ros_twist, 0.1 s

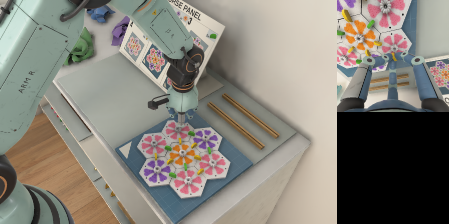R 478 41 78, 4 4 -100, 66 75 5, 5, tips 0 -9 146, 11 7 147, -8 4 146. Base. Camera 74 -425 776, 41 54 -73, 79 -61 -1

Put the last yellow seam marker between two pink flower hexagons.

twist: {linear: {x: -0.154, y: 0.013, z: -0.046}, angular: {x: 0.06, y: 0.10, z: -0.86}}
gripper: {position: 0.000}
thumb: {thumb_x: 0.000, thumb_y: 0.000, thumb_z: 0.000}
index: {index_x: 0.000, index_y: 0.000, index_z: 0.000}
middle: {middle_x: 0.000, middle_y: 0.000, middle_z: 0.000}
cmd_vel: {linear: {x: 0.000, y: 0.000}, angular: {z: 0.00}}
